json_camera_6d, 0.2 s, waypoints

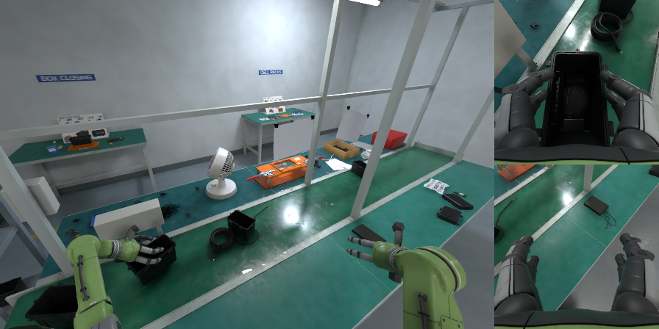R 403 271 604, 23 27 93, 95 15 -28, 126, tips 18 -74 147, 18 74 147, -18 74 147, -18 -74 147. L -391 349 810, 44 33 83, 79 29 -54, 69, tips 18 43 147, 18 -42 147, -18 -55 146, -18 55 146. Base. Head 16 28. Camera 1569, 0 -88 -47
{"right": {"position": [0.403, 0.271, 0.604], "rotation": [0.213, -0.950, 0.227, 0.950, 0.147, -0.275], "gripper": 0.126, "thumb": [0.018, -0.074, 0.147], "index": [0.018, 0.074, 0.147], "middle": [-0.018, 0.074, 0.147], "ring": [-0.018, -0.074, 0.147]}, "left": {"position": [-0.391, 0.349, 0.810], "rotation": [0.420, -0.897, 0.136, 0.792, 0.289, -0.538], "gripper": 0.069, "thumb": [0.018, 0.043, 0.147], "index": [0.018, -0.042, 0.147], "middle": [-0.018, -0.055, 0.146], "ring": [-0.018, 0.055, 0.146]}, "base": [0.000, 0.000, 0.000], "head": [0.286, 0.485]}

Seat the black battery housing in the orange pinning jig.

{"right": {"position": [0.403, 0.271, 0.604], "rotation": [0.214, -0.950, 0.227, 0.950, 0.148, -0.275], "gripper": 0.126, "thumb": [0.018, -0.074, 0.147], "index": [0.018, 0.074, 0.147], "middle": [-0.018, 0.074, 0.147], "ring": [-0.018, -0.074, 0.147]}, "left": {"position": [-0.368, 0.320, 0.785], "rotation": [0.418, -0.898, 0.137, 0.794, 0.288, -0.535], "gripper": 0.069, "thumb": [0.018, 0.043, 0.147], "index": [0.018, -0.043, 0.147], "middle": [-0.018, -0.004, 0.137], "ring": [-0.018, 0.004, 0.137]}, "base": [0.000, 0.000, 0.000], "head": [0.286, 0.485]}
